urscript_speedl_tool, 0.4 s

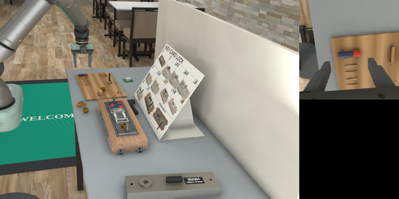R -327 583 1623, 0 100 -1, 94 0 35, 66. Base. Camera 656, 3 43 90, 100 -6 0

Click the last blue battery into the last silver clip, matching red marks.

speedl(in_tool([0.004, 0.000, 0.019, 0.00, 0.00, 0.00]), a=5)
rq_move(102)
set_base([0.000, 0.000, 0.000])
